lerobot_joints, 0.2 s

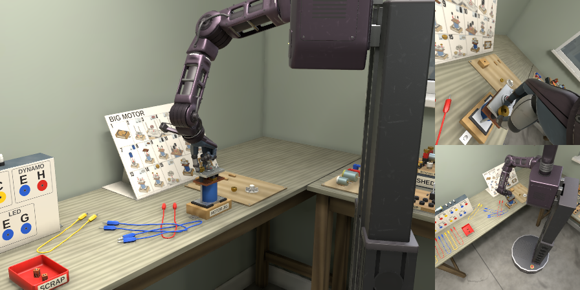R joints 78 25 -142 86 -99 70 5, 382 -247 151, 0 0 -100, -40 -92 0, 10, tips 13 23 104, 13 55 106, 5 36 62, -8 34 55, -18 33 50. Torso joints 925. Base. Camera 84 1118 599, 17 -95 -26, -98 -18 0
{"j1.pos": 77.6, "j2.pos": 25.1, "j3.pos": -142.0, "j4.pos": 86.1, "j5.pos": -99.4, "j6.pos": 70.0, "j7.pos": 4.6, "grip.pos": 12, "thumb_x.pos": 12.8, "thumb_y.pos": 22.8, "thumb_z.pos": 104.2, "index_x.pos": 12.9, "index_y.pos": 54.7, "index_z.pos": 105.7, "middle_x.pos": 5.1, "middle_y.pos": 36.0, "middle_z.pos": 62.3, "ring_x.pos": -8.0, "ring_y.pos": 34.2, "ring_z.pos": 55.4, "little_x.pos": -18.2, "little_y.pos": 32.7, "little_z.pos": 49.6, "t1.pos": 925.0, "forward.pos": 0.0, "left.pos": 0.0, "turn_left.pos": 0.0}

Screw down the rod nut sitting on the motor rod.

{"j1.pos": 77.4, "j2.pos": 25.7, "j3.pos": -143.7, "j4.pos": 92.8, "j5.pos": -114.1, "j6.pos": 70.7, "j7.pos": 0.8, "grip.pos": 0, "thumb_x.pos": 12.8, "thumb_y.pos": 26.8, "thumb_z.pos": 104.2, "index_x.pos": 12.9, "index_y.pos": 49.7, "index_z.pos": 104.7, "middle_x.pos": 4.8, "middle_y.pos": 36.2, "middle_z.pos": 62.0, "ring_x.pos": -8.0, "ring_y.pos": 34.2, "ring_z.pos": 55.5, "little_x.pos": -18.1, "little_y.pos": 33.1, "little_z.pos": 49.3, "t1.pos": 925.9, "forward.pos": 0.1, "left.pos": 0.1, "turn_left.pos": 0.0}
